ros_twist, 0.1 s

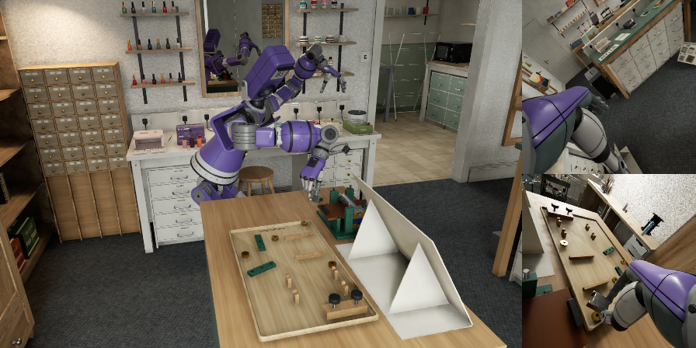R 462 -465 982, 1 0 -100, -40 -92 0, 8, tips 15 32 124, 15 65 125, 7 45 63, -10 43 55. L 402 380 1205, 0 0 -100, -94 -34 0, 96, tips 15 12 123, 21 -106 124, 4 -106 125, -13 -107 122. Base. Camera 679 -1718 1580, -29 88 -37, 95 30 -2

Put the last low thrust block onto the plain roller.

right_twist: {linear: {x: 0.089, y: 0.119, z: 0.088}, angular: {x: 0.03, y: -0.03, z: 1.07}}
right_gripper: {position: 0.000}
right_thumb: {thumb_x: 0.000, thumb_y: 0.000, thumb_z: 0.000}
right_index: {index_x: 0.000, index_y: 0.000, index_z: 0.000}
right_middle: {middle_x: 0.000, middle_y: 0.000, middle_z: 0.000}
right_ring: {ring_x: 0.000, ring_y: 0.000, ring_z: 0.000}
left_twist: {linear: {x: 0.000, y: 0.000, z: 0.000}, angular: {x: 0.00, y: 0.00, z: 0.00}}
left_gripper: {position: 0.096}
left_thumb: {thumb_x: 0.000, thumb_y: 0.000, thumb_z: 0.000}
left_index: {index_x: 0.000, index_y: 0.000, index_z: 0.000}
left_middle: {middle_x: 0.000, middle_y: 0.000, middle_z: 0.000}
left_ring: {ring_x: 0.000, ring_y: 0.000, ring_z: 0.000}
cmd_vel: {linear: {x: 0.000, y: 0.000}, angular: {z: 0.00}}
